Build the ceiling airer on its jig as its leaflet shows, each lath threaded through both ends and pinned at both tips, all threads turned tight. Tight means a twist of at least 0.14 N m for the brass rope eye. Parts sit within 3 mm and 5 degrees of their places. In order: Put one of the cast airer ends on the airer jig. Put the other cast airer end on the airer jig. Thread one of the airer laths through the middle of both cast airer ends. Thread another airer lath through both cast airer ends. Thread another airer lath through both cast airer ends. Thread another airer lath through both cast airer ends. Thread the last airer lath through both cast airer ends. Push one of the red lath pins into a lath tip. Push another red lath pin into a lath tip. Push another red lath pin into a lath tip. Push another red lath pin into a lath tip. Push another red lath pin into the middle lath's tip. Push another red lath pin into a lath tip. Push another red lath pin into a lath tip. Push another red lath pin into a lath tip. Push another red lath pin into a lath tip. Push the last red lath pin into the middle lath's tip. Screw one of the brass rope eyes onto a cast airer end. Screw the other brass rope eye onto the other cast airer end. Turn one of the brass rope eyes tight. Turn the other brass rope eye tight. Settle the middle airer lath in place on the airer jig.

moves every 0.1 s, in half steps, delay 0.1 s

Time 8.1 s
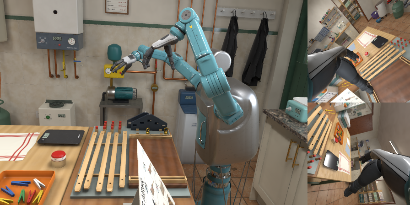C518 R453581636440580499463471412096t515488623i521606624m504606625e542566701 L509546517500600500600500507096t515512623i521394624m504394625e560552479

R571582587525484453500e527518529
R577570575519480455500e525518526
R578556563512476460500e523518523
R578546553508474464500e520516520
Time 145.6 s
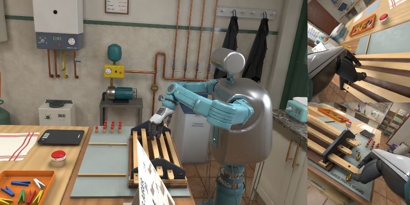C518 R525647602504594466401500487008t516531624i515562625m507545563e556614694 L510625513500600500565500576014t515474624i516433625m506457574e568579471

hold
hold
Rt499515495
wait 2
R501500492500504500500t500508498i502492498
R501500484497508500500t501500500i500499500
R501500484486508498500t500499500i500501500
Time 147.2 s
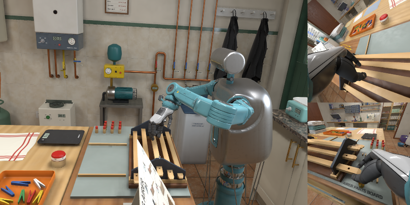C518 R526647594506572431400500492011t515529625i515564626m507545563e565626700 L510625513500600500565500576014t515474624i516433625m506457574e568579471

R500506487463502498500t501502499e537540509
R500506487469502499500i500497499
R501502484476500498500t501503499
R501502482
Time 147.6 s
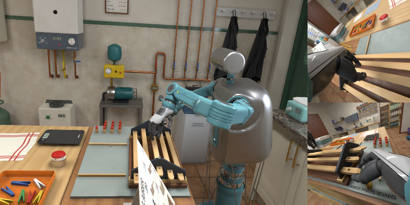C518 R526647591507552415400500492010t516529624i515564625m507545563e572634701 L510625513500600500565500576014t515474624i516433625m506457574e568579471

R501502482494500499500t500502500i500499500m499499511
R502500489t500505499i501495499m499499510
Rt500510498i501491498m500500505
R500498500t501510497i502489497m500500497
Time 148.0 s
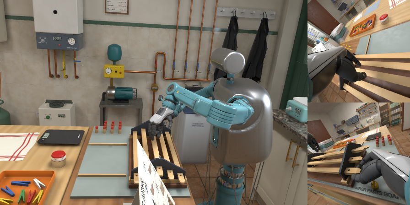C518 R526647587508547412400501492009t515530624i515564625m506543571e573638699 L510625513500600500565500576014t515474624i516433625m506457574e568579471

Ri501491498m500500497
Rt500507498i501493498m500500497
Rt500505499i500495499m500500497
Rt500504499i500496499
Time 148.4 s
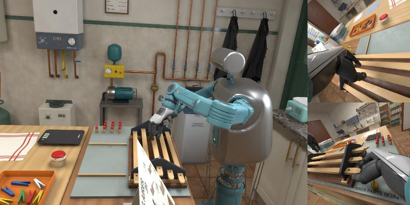C518 R526647587507547412400501492008t515531624i515563625m506543568e573638699 L510625513500600500565500576014t515474624i516433625m506457574e568579471

Rt500503499m500501499
Rt500502499i500497499m500501501
R500500497t500502500i500498500m500500503
hold
R500502497t501505499i501495499
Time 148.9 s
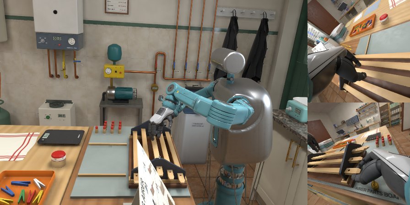C518 R526647587507547412400500492010t515529624i515563625m507544567e573638699 L510625513500600500565500576014t515474624i516433625m506457574e568579471

Rt501504499i501496499
hold
Ri500497499
Rt500503500m500500501
Rm500500502
Ri500498500
Rm500500502
Rt500502499
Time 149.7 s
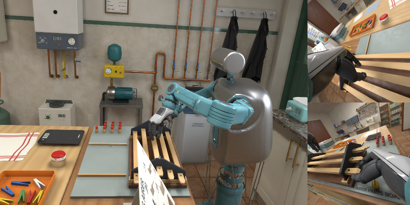C518 R526647587508547412400501492009t515530625i515564626m507543571e573638699 L510625513500600500565500576014t515474624i516433625m506457574e568579471

Ri500498499
Rt500501500i500499500
Rt500500501i500501500m500500499
Rt500499500i500502500
Rt500498500i500502500
Rt500497500i500503500
Rt500497500i500503500
Rm500500502
Ri500501500
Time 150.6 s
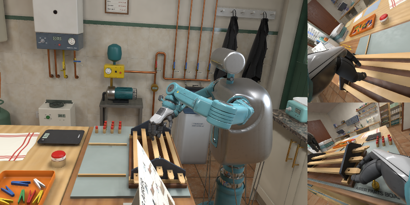C518 R526647587507547412400501492014t515526625i515567626m507543571e573638699 L510625513500600500565500576014t515474624i516433625m506457574e568579471

Rm500500502
R500498503m500500502 L498502501t500499500i500501500
R499490518 L489504516500504500500t500495499i500503499
R499480538504500502500 L477506535501510502500t500499500i500501500
R503468566514500502500t500501500i500499500 L463510561502516503500t500495499i500503499m500500499
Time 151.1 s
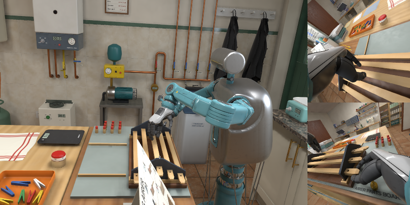C518 R526646589507547412400500492015t515526625i515568626m507543574e573637700 L508625515500600500567500575011t515471624i516434625m506457574e567579472

R508460587527500502500 L452514579504522502500t501489497i501509498m500500497
R514458597534500502500 L445516590507526502500t501483495i502515495e449488552
R516458601537500502500 L442516592507526502500t500505501i499497501m500500501
R516456601538500504500 L444514591505526504500
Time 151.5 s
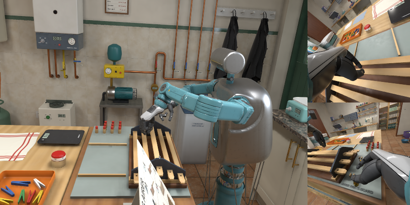C518 R528638608506563423400500493014t515526625i515567626m507543574e577622712 L498628532499600504578498563000t516459621i517445622m506457572e557577481

R515456599538498504500 L442516592506526505500
R515458599538498501500 L441516590506528505500
R515458599538500501500 L442516589505528504500
R517458598537500502500 L442516592505526504500e463510563
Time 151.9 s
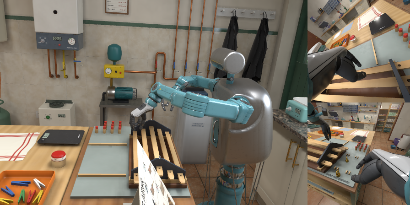C518 R531630630504582442400500493014t515527625i515567626m507543574e588606722 L486632551498600507588498547011t515472624i515435625m506457574e546578493

R514458597537498502500 L442516592506526505500e465512567
R514458597538498501500 L441516590506526505500e470516566
R514460595537500502500 L441516590508526504500e472520569
R511466584532500503500 L441516590508526504500e474522575
